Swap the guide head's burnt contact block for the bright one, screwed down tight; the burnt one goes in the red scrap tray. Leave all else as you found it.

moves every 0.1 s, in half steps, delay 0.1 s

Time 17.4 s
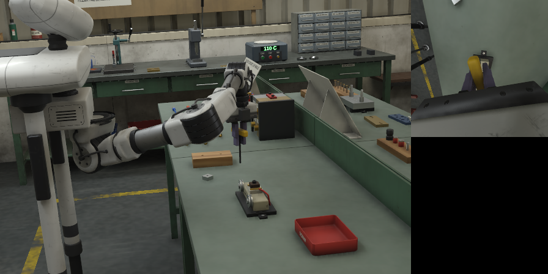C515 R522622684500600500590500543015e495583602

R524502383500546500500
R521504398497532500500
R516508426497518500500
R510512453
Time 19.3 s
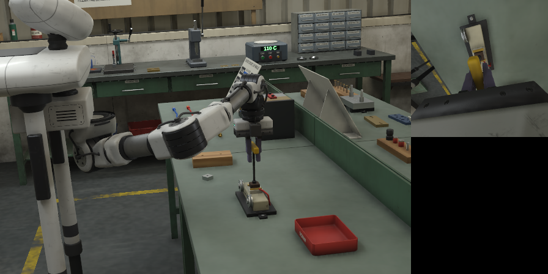C515 R531628659500600500599500514015e485587583

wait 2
R500500500
hold
R500500500501496502500
R500500500501482502500e499498498
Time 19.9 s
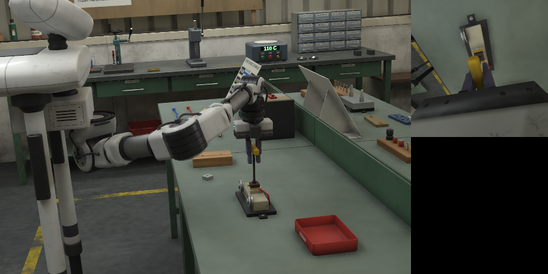C515 R531629659500600500599500514015e485587583

R500500500500466500500
R498500501500452500500
R498500501500444500500e503510500
R500500500501432502500e496486501
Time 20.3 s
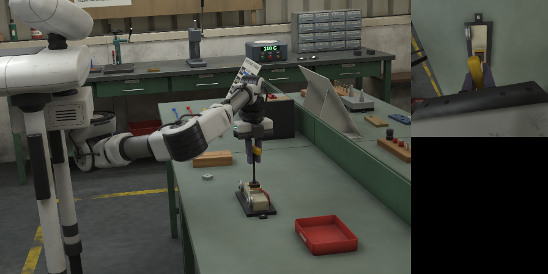C515 R531629659500600500592500539015e485588583

R500500500501424502500
R500500500501408502500e502506499
R498500501500396500500e500500500
R498500501503388500500e497492500
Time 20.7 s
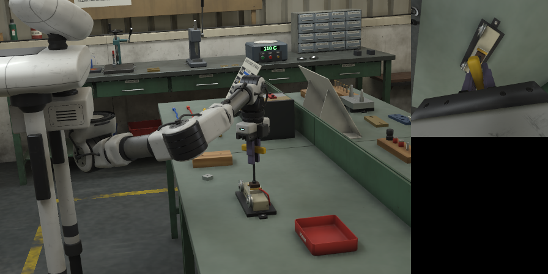C515 R531629659500600500555500583015e485588583

R498500501503388500500
R500498500501388502500e500500500
R498498501501386502500e498492501
R498500501501386502500
